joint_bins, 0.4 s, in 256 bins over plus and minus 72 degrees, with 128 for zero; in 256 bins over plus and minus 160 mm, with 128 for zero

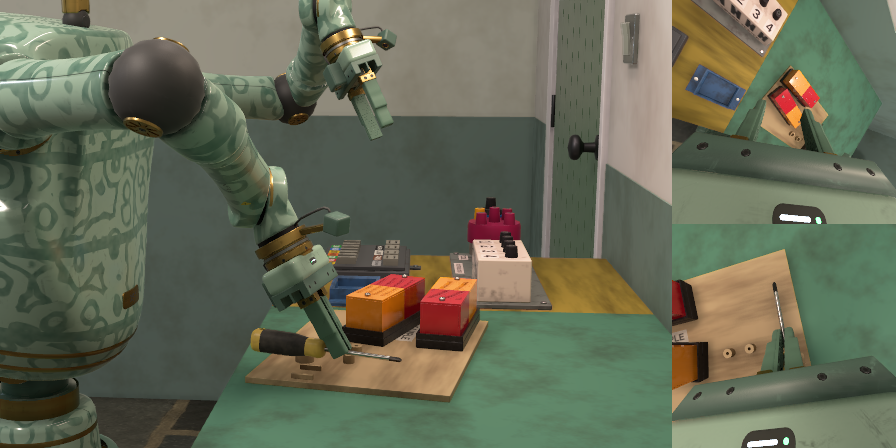R joints 110 35 -125 124 71 -81 -47, 488 -167 49, 50 -6 -86, -13 -99 0, 4. L joints 88 52 -48 123 125 -123 -44, 486 209 290, 44 -21 -87, 39 -83 40, 49. Torso joints 281. Base. Camera 691 -1354 414, -17 97 -17, 99 17 0

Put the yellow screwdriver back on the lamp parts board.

124 127 127 127 123 129 129 0 128 128 128 128 128 128 128 115 128 128 128 128
